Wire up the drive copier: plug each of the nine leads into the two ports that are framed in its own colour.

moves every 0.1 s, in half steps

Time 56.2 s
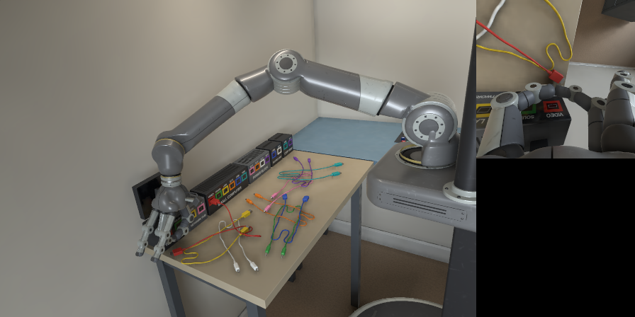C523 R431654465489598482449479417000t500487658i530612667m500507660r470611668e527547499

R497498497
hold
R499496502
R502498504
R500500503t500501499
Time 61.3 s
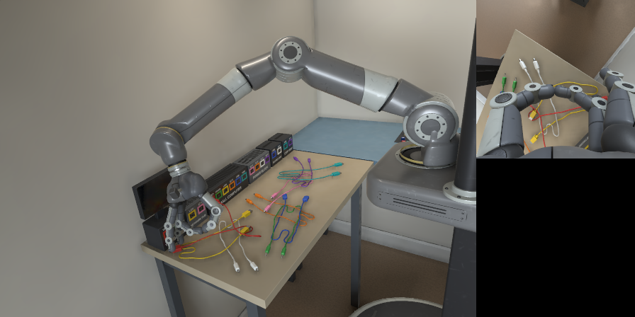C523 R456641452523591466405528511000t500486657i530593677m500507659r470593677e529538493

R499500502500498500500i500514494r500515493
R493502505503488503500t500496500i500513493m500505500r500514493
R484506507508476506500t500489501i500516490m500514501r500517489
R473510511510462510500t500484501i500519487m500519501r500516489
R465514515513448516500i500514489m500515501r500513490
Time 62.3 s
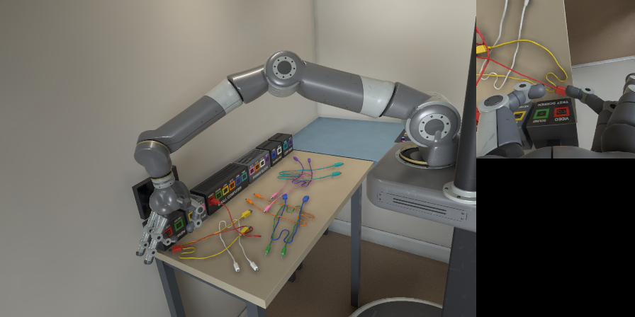C523 R438648461508600499427505431034t500470658i530624657m500527660r470623658e523545483

R470522515502456520500r500503497e504504521
R481526511500474513500t500501500
R492526504501488506500
R497516500
Rt500501500
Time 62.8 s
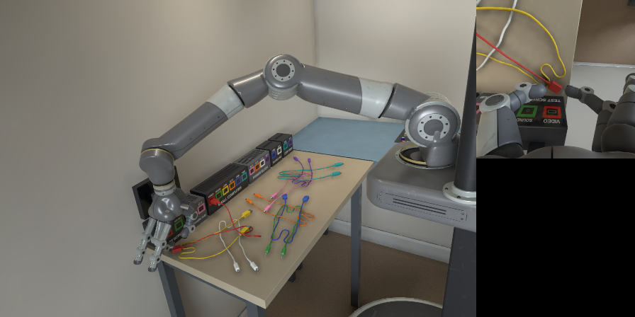C523 R434654463501600500441501420032t500471658i530624657m500527660r470625657e522548485

R502500501
hold
hold
hold
R503484503499494502500t500505500m500495500
R506472505499488502500
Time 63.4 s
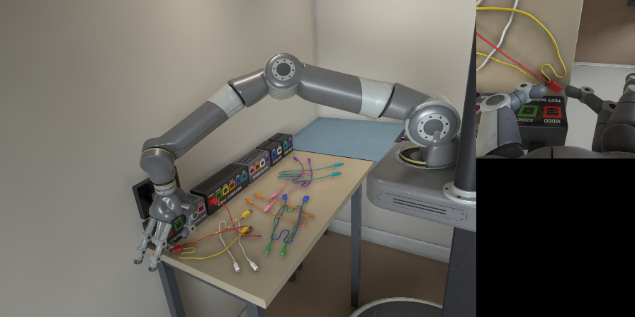C523 R434653463500600500442500419030t500472658i530624657m500525660r470625657e523546486

R517476511499474502500m500495500
R524490514497458500500t500503500m500495500
R529496521497446500500t500503500
R534500522497440500500t500500499m500499500
R531502519497446500500t500503498i500498502m500494497r500497502
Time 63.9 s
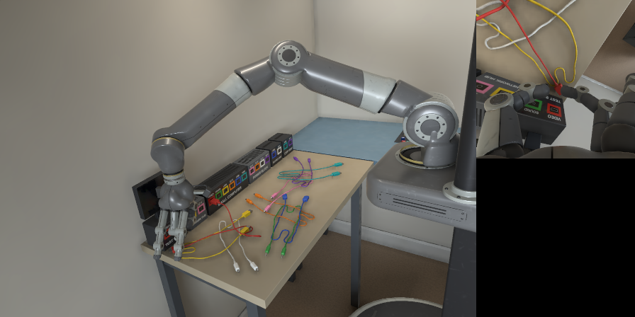C523 R441650468499600498481498402018t500477658i530624657m500519660r470625657e528540494

R523510516498458499500t500502500i500501500m500499500r500500501
R512528510498476499500t500503499i500498502m500495498r500499501
R506542502498490499500t500501500i500500499m500502501r500502499
R503542503e491526508
R500534500i500504496m500503501e492522507
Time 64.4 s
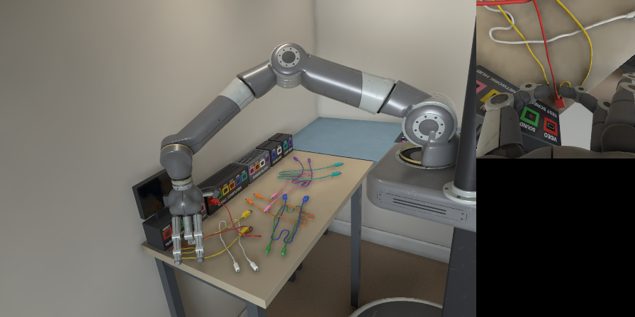C523 R444657470500600496503496400014t500479657i530620661m500517659r470625657e528543498

R500528500i500503497
R500522500i500503497
Ri500503497
R500502500i500503497
Ri500503497
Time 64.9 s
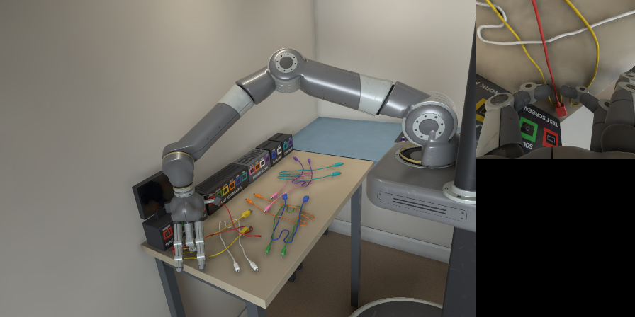C523 R444662470500600496502496400015t500480657i530618663m500518660r470625657e527546499

Ri500506495
Rt500504500i500507494m500496500
Rt500505500m500495500
hold
Rt500504500m500495500
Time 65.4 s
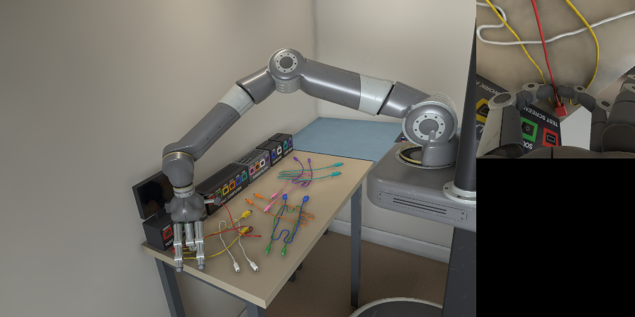C523 R444662470500600496502496400006t500484657i530624657m500514660r470625657e527546499

Rt500503500m500495500
Rt500503500m500495500
Rt500504500m500495500
Rt500504500m500495500
Rt500504500m500495500
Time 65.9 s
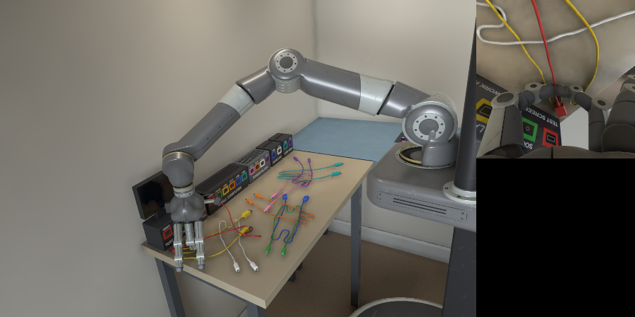C523 R444662470500600496502496400000t500487659i530625657m500508661r470625657e527546499

Rt500505499m500494499
R502496501t500502498m500496497
R502486501t500506496i500497502m500490494r500497503
R500474500t500509494i500493506m500485490r500493506
R503466500500498500500t500510494i500493506m500483490r500491507
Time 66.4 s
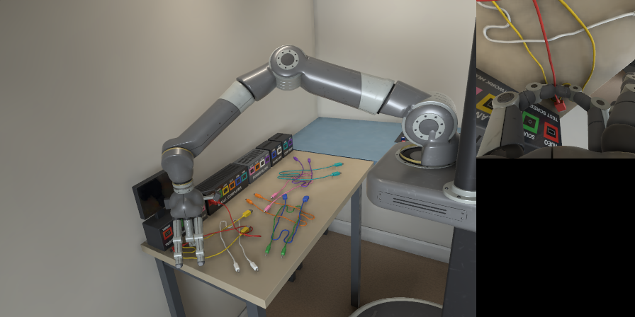C523 R444658470500600496502496400000t500488659i530620661m500507661r470620661e528544499

R511466499500496500500i500492506r500492506
R527476499500492500500i500492506m500484490r500492506
R544492497500486500500i500492506r500492505
R555502498500484500500i500492505r500492505
R561506498501482498500i500493505r500492505
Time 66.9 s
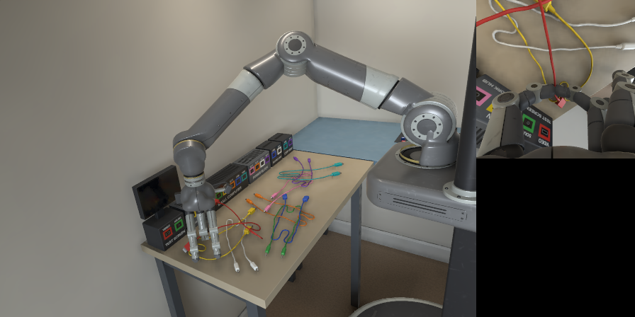C523 R455655469500600497514497401000t500488659i530608670m500507661r470607670e534536502

R557510497500484497500i500495503r500492505
R549512496498486499500i500496502r500492505
R531518499500490500500i500499500r500494503
R513524500i500498501
R504526498i500496502r500498501
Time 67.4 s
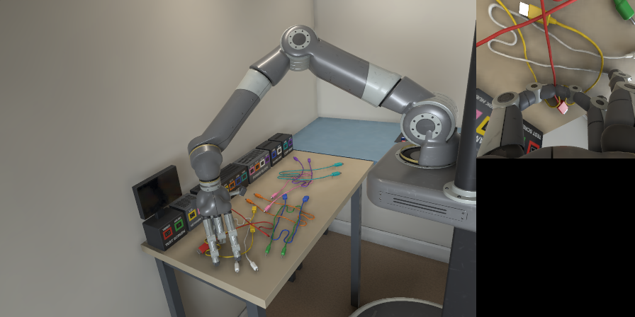C523 R464660469501600497523497403000t500488659i530603673m500507661r470598675e537533504

R501522498r500497501e494518508
R502512501e497512507
Ri500496502
Rr500497501
hold
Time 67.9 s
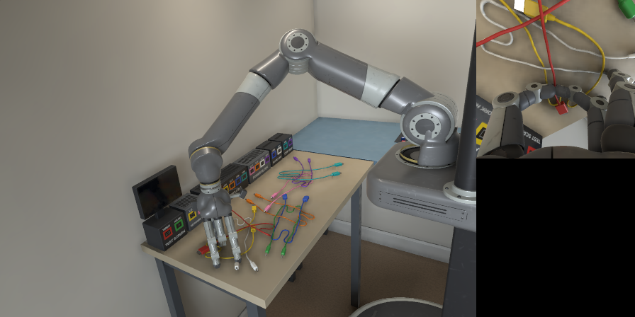C523 R464661469501600495523495403000t500488659i530602673m500507661r470598675e537535506

Ri500497502m500485490
Rt500504496i500503498m500492493r500504498
Rt500493498i500510493m500507497r500510495
R500504500t500485499i500517488m500517499r500517490
Rt500484500i500518487m500519500
Rt500489501i500516487r500516488
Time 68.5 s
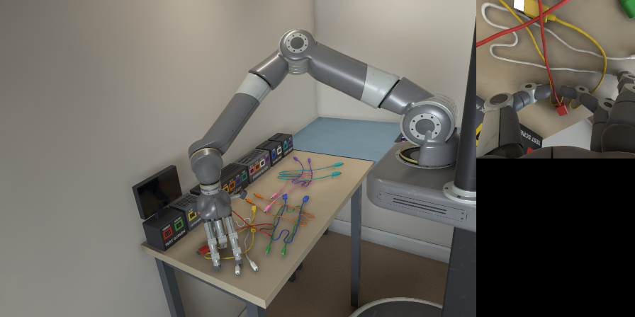C523 R464662469501600496523496403020t500477657i530618662m500521660r470613666e536535506

R500496500i500508494m500505501r500512490
R500488500i500502498
R500478500500498500500r500504497
R494474498500494500500
R487476494500488500500
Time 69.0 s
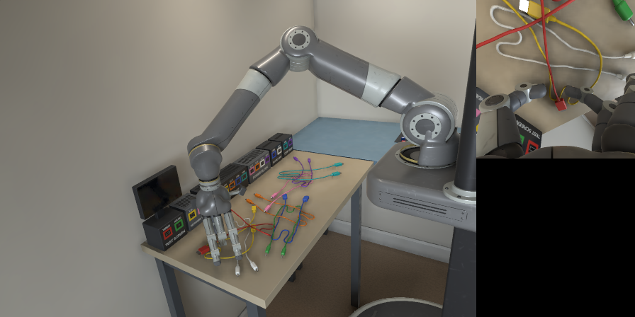C523 R464658469501600497525497403031t500472658i530625657m500526661r470626656e537533505

R476484486502478501500t500501500
R469492481504472501500
R466496478503470500500
R468496479502470501500
R473496483503472503500
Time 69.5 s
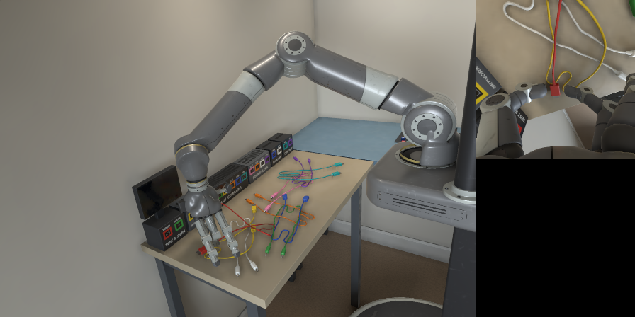C523 R456655464501600499549499413030t500472658i530625657m500526661r470625657e533536500

R477496487503478503500
R486498492502488501500
hold
hold
hold
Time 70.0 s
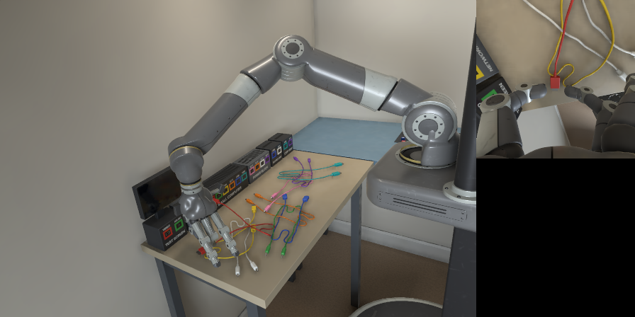C523 R452655462500600500558500419030t500472658i530625657m500526661r470625657e531538498

hold
R502484504
R501470511506502499500
R503464525514506498500
R506468541524512499500
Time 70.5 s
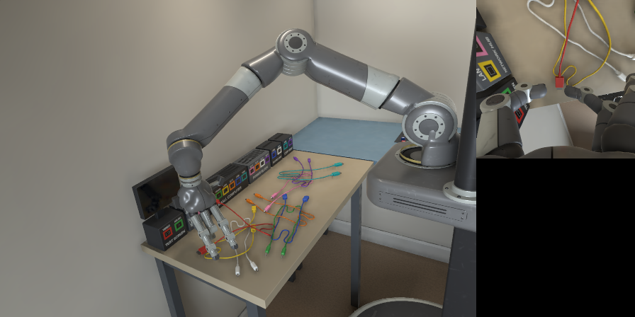C523 R453649466500600508555506417030t500472658i530625657m500526661r470625657e532534496

R508470560534516496500
R509470574542520495500
R509472574542522495500e491492454
R509476569538522495500
R509486556531518494500
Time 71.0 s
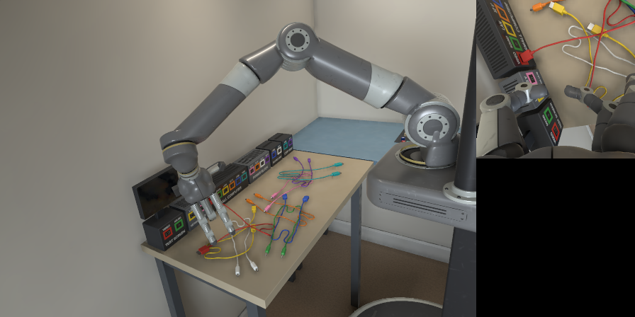C523 R455641486509591540540534415030t500472658i530625657m500526661r470625657e532529485

R505496538524514496500
R504510521515508497500
R502522510
R502526504
R500526500
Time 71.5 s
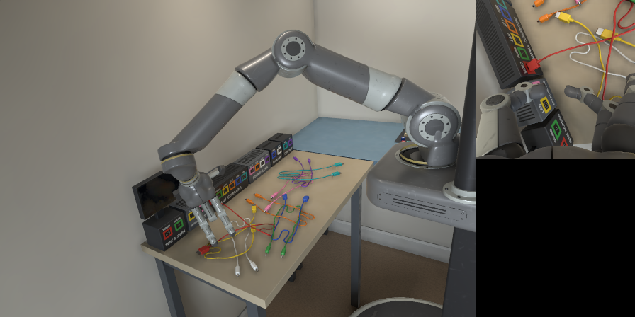C523 R456645490513587548536541416030t500472658i530625657m500526661r470625657e528533481

R500526500
R500522500
R500510500
R501502498
R508500493
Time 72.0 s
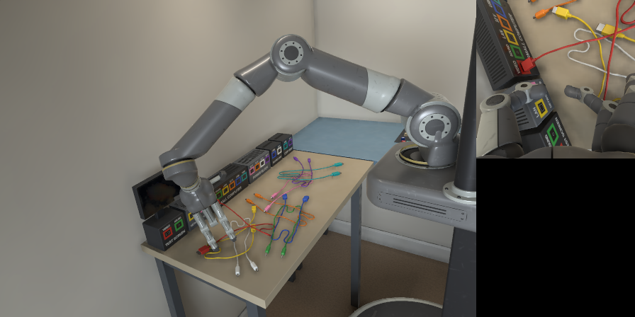C523 R456649490513587548537541416030t500472658i530625657m500526661r470625657e527535481

R516500490
R521500486
R527500483
R529500483
R529500483
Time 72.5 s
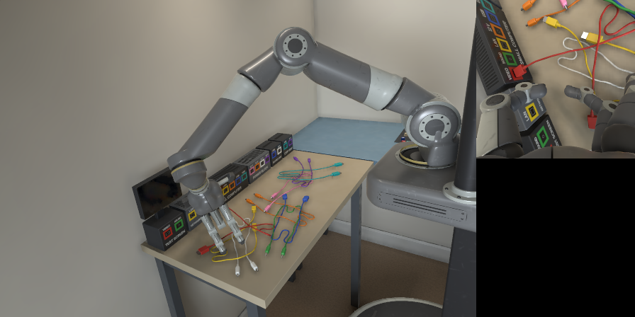C523 R463649486512587548536541416030t500472658i530625657m500526661r470625657e529531481

R524500483
R518498487
R507492495
R497484503
R493474505
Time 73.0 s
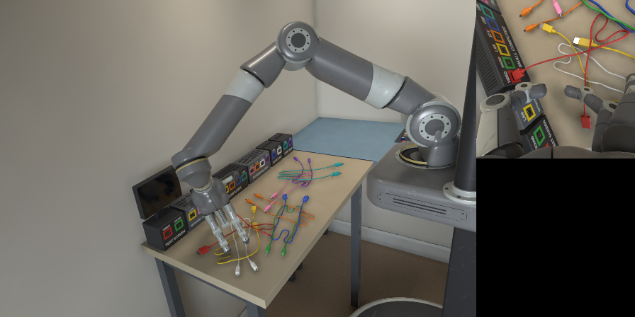C523 R466647484513587548537541416030t500472658i530625657m500526661r470625657e531528480

R495466503
R499462502e510486503
R500462500
R499470502
R502480501
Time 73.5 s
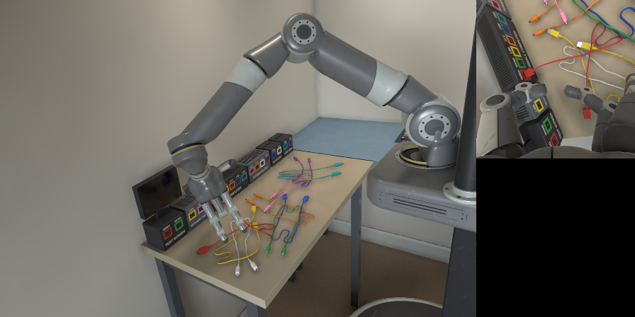C523 R465637484512587548537541416030t500472658i530625657m500526661r470625657e534524480

R500490500
R500496500
hold
hold
R493506489492492501500
R486516476483482502500
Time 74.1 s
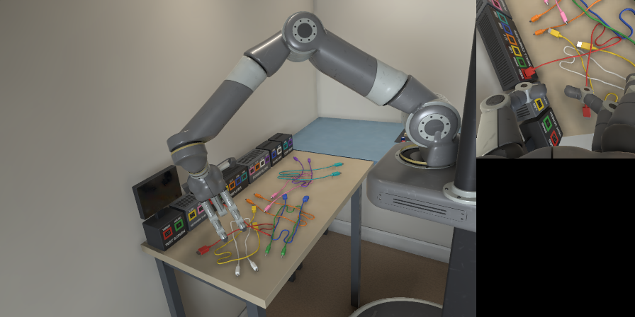C523 R464637483511588546539539416030t500472658i530625657m500526661r470625657e535523481

R479524462472470503500
R473532450462460503500
R470536442454458499500
R467538442453458498500
R470542451460464499500
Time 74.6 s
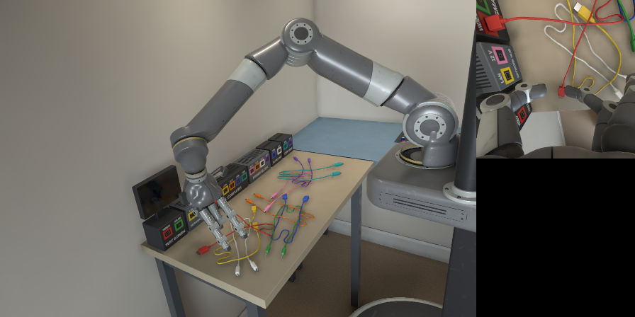C523 R457646469501599514567510426030t500472658i530625657m500526661r470625657e535529494

R479542462468474498500e482558547
R488538477481486498500
R495532493
R500518497497498500500
hold
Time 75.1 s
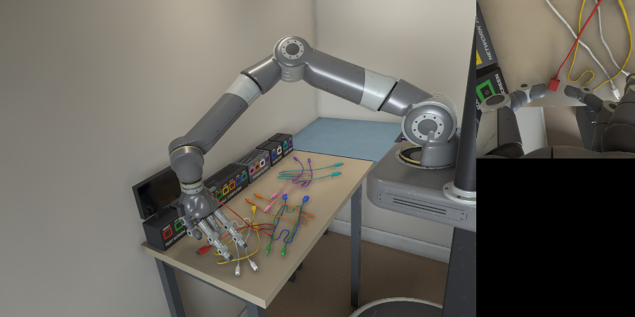C523 R454655463502600499576498435030t500472658i530625657m500526661r470625657e531539500

hold
hold
hold
R498512499500506500500
R498524499500510500500
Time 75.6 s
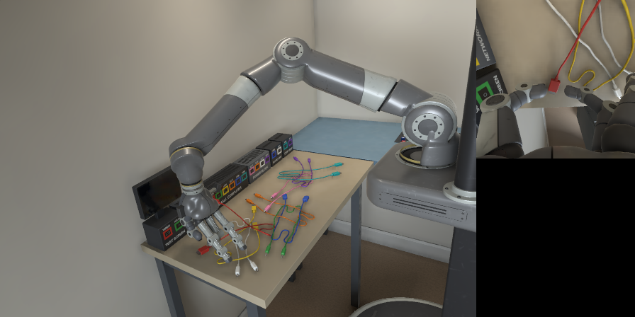C523 R453657462502600499574498433030t500472658i530625657m500526661r470625657e531540500

R498528499500510500500
R497526500499506502500
R498524499
R500520500500502500500
R500510500
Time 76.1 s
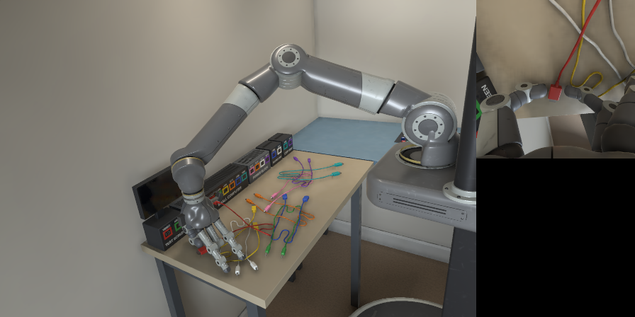C523 R453663462501600499571498430030t500473657i530625656m500525660r470625657e529544500

hold
hold
Rt500504501m500495500
hold
Rt500504500m500495500
Rt500503500m500495500
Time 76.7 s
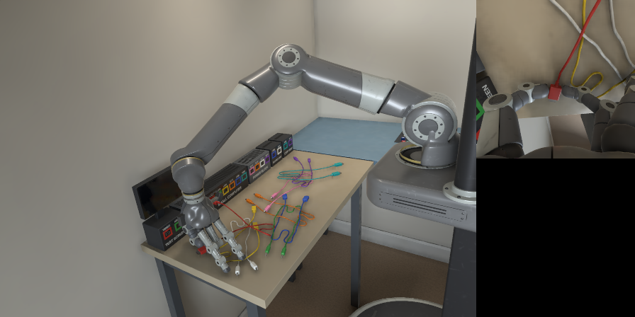C523 R453663462501600499571498430021t500476658i530625656m500520660r470625657e529544500

Rt500503500m500495500
R503500500t500498500m500499500
R503488500t500506497i500496503m500487494r500498502
R500472500t500515492i500494505m500476485r500494505
R500456500t500521488i500492506m500469478r500492507
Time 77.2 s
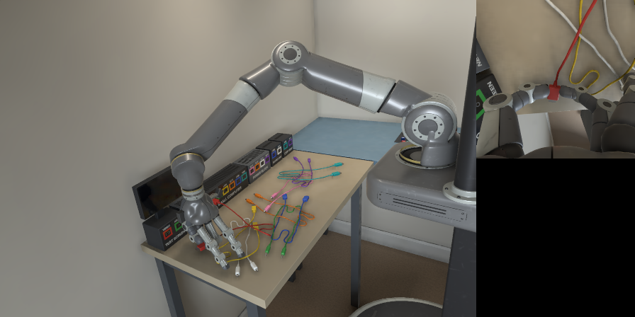C523 R453659462501600499571498430015t500478657i530621660m500516659r470621660e530542499

R500450500i500492506m500470479r500492506
R497452500500508500500t500520489i500492506r500492506
R493460499500518500500i500492505m500470480r500492506
R487476497500534500500i500492505r500492505
R484492495500548500500i500492505r500492505e493504489
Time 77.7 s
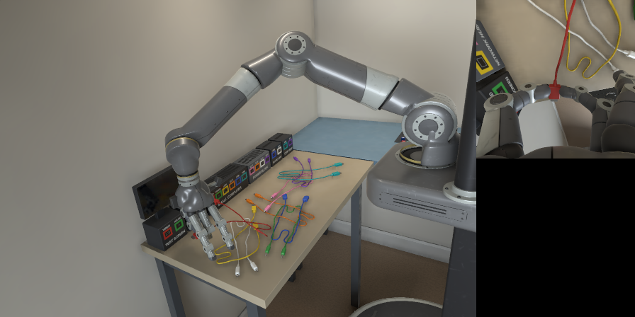C523 R451649462501600499556498417014t500479657i530608668m500516659r470608670e532536498

R479498494500562500500i500494504m500469479r500494504e490508487
R475496493500576500500i500494504r500493504
R472494493500582500500i500494504r500495503
R472496493500584500500i500493504r500497501
R474498494500578500500i500493504r500498501
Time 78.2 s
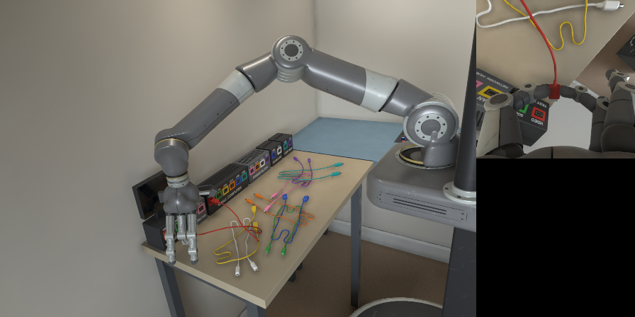C523 R444648460500600498484498401014t500479657i530599675m500516659r470601674e529537491

R475498496500566500500
R468506505499552502500r500497501
R462514515500538503500
R467516519500520500500
R476514517500506500500r500497501
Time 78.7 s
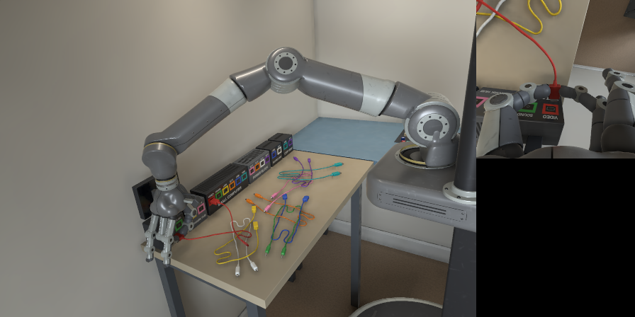C523 R435651463499600498449498414014t500479657i530595677m500516659r470597675e524543487

R487508510
hold
hold
hold
hold
Ri500508495r500508496
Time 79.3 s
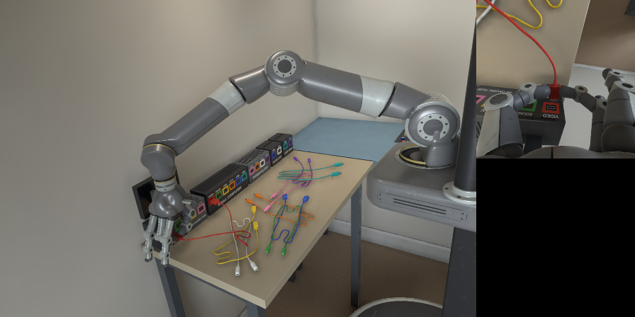C523 R434652463499600499449498414014t500479657i530595676m500516659r470595676e523545486

Ri500519489r500519489
Ri500519489r500519489
Ri500518488r500518488
Ri500515488r500514489
Rr500511491
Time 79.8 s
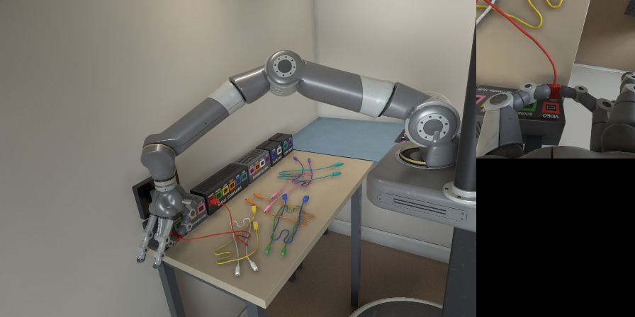C523 R434652463499600499449498414014t500479657i530622659m500516659r470622659e523545486

hold
hold
hold
R494498508496508502500
R486498514493514505500
R485498516495510503500
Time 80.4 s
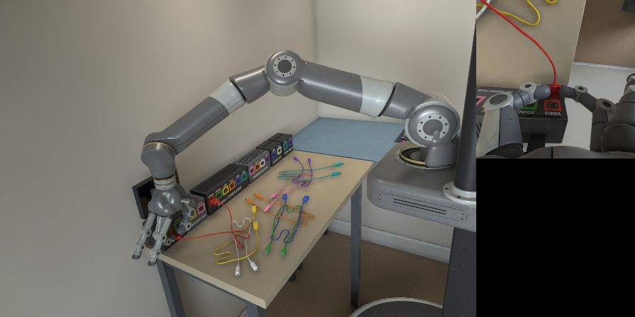C523 R432651465497600496444495417014t500479657i530625656m500516659r470627655e524546488

R487500510497506500500
R489500507
R492500507
hold
hold
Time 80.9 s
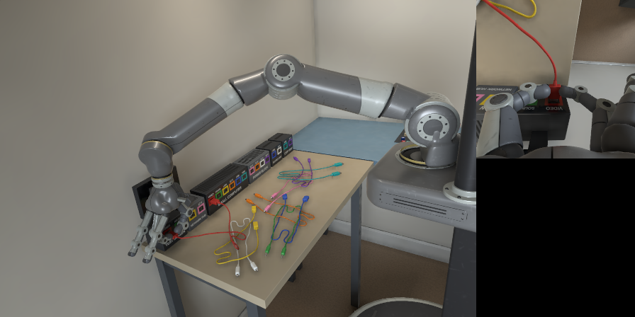C523 R430652466497600495442494419014t500479657i530626656m500516659r470627655e523548488

R497498503
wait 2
R493500505
R491500508500498503500
R490500510
R487500510
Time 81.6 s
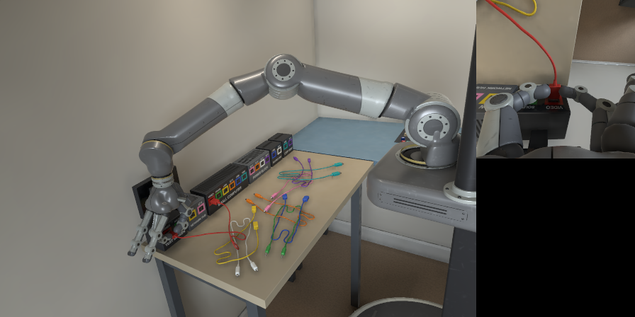C523 R429652467496600495443493418014t500479657i530626656m500516659r470627655e523548488

R486502512
R484502513
R484502510
R488502506
R491500508
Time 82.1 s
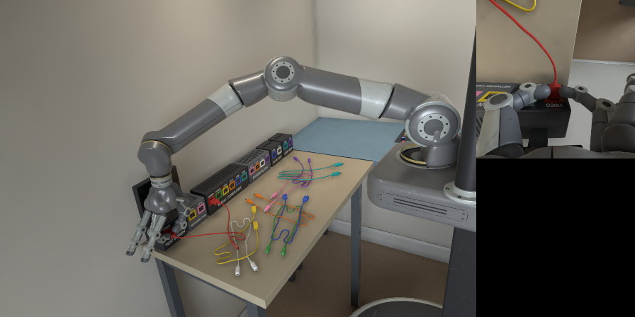C523 R428652468496600495442494419014t500479657i530626656m500516659r470627655e522549488

R492500509500498500500
R491502508
R491504508
R491502508
R491498508
hold
R491500508
hold
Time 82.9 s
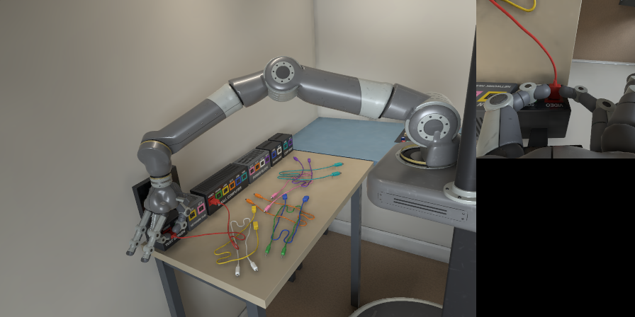C523 R428652468496600495442494418014t500479657i530626656m500516660r470627655e522549488

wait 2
R495500503t500510495m500483491
R499500502t500499500m500499500e498504506
R499500502t500498500m500501500
R499498502t500498500m500502500
R502488501t500497500m500503500
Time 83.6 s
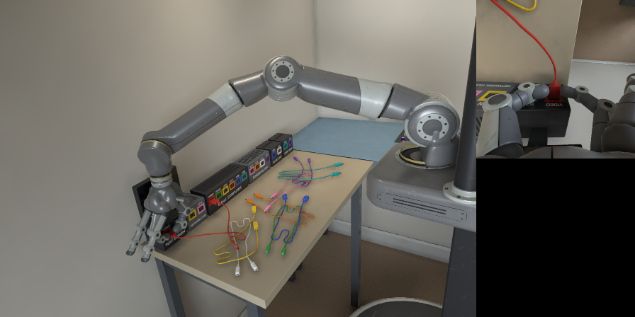C523 R428651468496600495443494418019t500476658i530626656m500518660r470627655e522549489

R507476498500498500500t500495500m500506500
R521474494500490500500t500497500i500500501r500499501
R537480489501478498500t500499500
R556490488501464498500r500498501
R573498489501452498500r500499501
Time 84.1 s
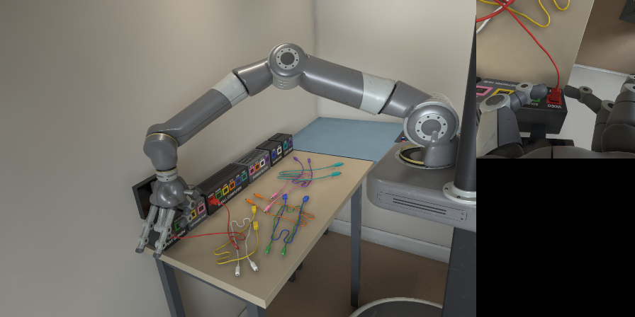C523 R436646466497600495458494410027t500473657i530625657m500524660r470625657e527540492

R594504486501438498500
R610506481501426498500
R617504479501422498500e550452537
R619504480501420498500e549456535
R620506481501420498500e547458528
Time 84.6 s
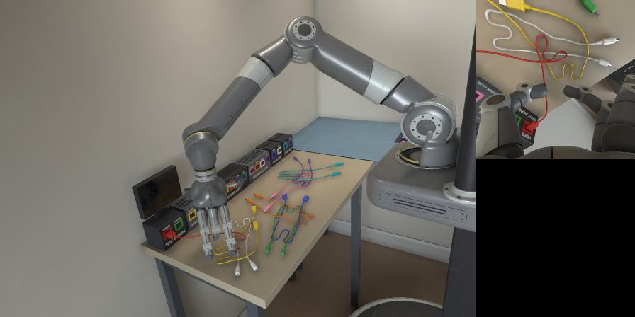C523 R466648461500600496526496404027t500473658i530624658m500524660r470625657e541526501

R620506479501420498500e545462521
R610506481503426500500e540466514
R596506483503436500500e534474509
R577512487501448498500e522484508
R559520491500460497500
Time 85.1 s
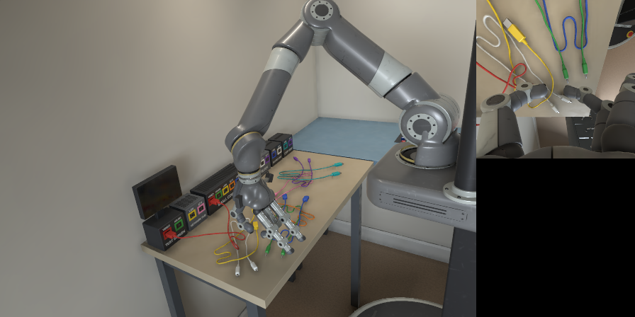C523 R495650456501600499580499440027t500473658i530624658m500524660r470625657e551516505

R533526494500478497500
R515530497500490500500
R504520498
hold
R500498500
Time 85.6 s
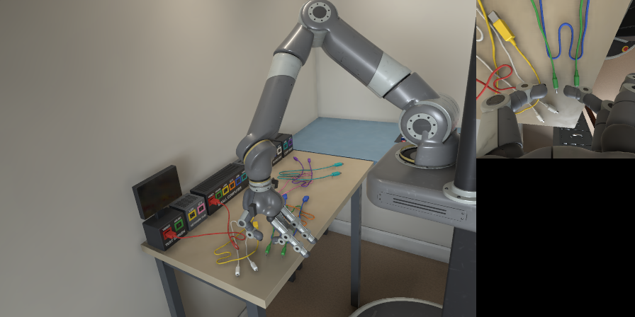C523 R500655455501600499587499450027t500473658i530624658m500524660r470625657e550518505

hold
hold
R500504500500490500500t500504501m500497500
R500510500500480500500t500505498i500499501m500492496r500498501
R498512499500476500500t500503500i500501499m500497500r500499500
R500512497500476500500t500505498i500499501m500492497r500498501
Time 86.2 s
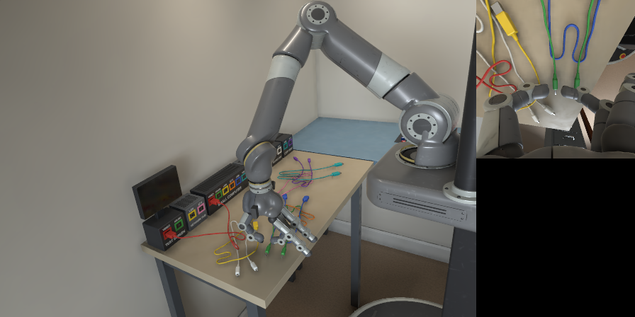C523 R500657455501600499592499461019t500477657i530624658m500519658r470623658e549519506

R500512497500476500500t500511495i500496503m500484492r500495504
R500514497500476500500t500500501i500501499m500502501r500502499
R500516500500478500500m500508504r500503498
R500518500500484500500
R500520500500490500500t500497501
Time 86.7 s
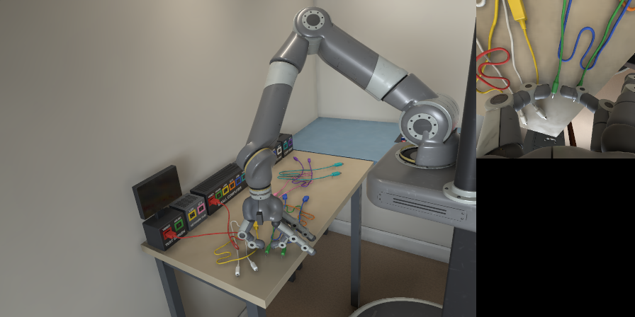C523 R499661454501600500598498481017t500479658i530624658m500519660r470625657e546523506

R500518500
R500510500
hold
Rm500502502
hold
